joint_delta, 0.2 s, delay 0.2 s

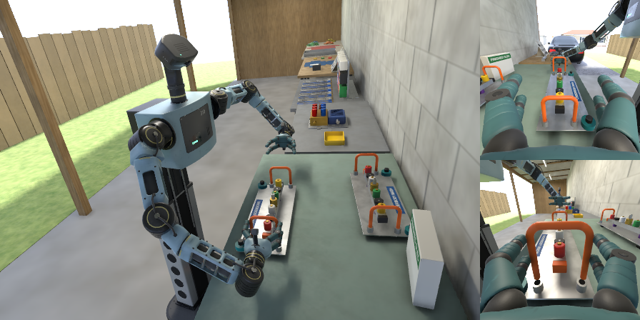R joints 34 40 -48 53 -35 97 156, 442 -183 958, -20 98 0, 98 20 0, 95, tips 18 -56 132, 19 56 132, -19 56 132, -19 -56 132. L joints 73 90 -119 94 8 79 132, 341 305 1029, 19 -98 1, -98 -19 0, 111, tips 18 63 131, 19 -64 131, -19 -64 131, -19 63 131. Torso joints 782. Base. Camera 797 -918 1607, -44 79 -43, 89 43 -12

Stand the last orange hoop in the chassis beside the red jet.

R502496498490496503494485t500512502i500480502m500479502r500521502 L500500500500500500500499t500499500i500501500m500500500r500499500
